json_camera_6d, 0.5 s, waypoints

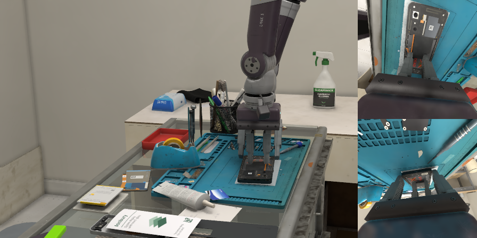R 192 82 1429, -9 93 -36, 98 2 -19, 74. L 185 89 1384, 4 96 26, -98 -2 20, 25. Base. Camera 486, -3 -96 -26
{"right": {"position": [0.192, 0.082, 1.429], "rotation": [0.172, 0.367, 0.914, 0.981, 0.022, -0.194], "gripper": 0.074}, "left": {"position": [0.185, 0.089, 1.384], "rotation": [-0.197, 0.264, -0.944, -0.980, -0.017, 0.199], "gripper": 0.025}, "base": [0.000, 0.000, 0.000]}

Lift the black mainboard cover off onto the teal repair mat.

{"right": {"position": [0.192, 0.081, 1.429], "rotation": [0.173, 0.369, 0.913, 0.981, 0.023, -0.195], "gripper": 0.068}, "left": {"position": [0.185, 0.081, 1.382], "rotation": [-0.196, 0.264, -0.944, -0.980, -0.019, 0.198], "gripper": 0.023}, "base": [0.000, 0.000, 0.000]}
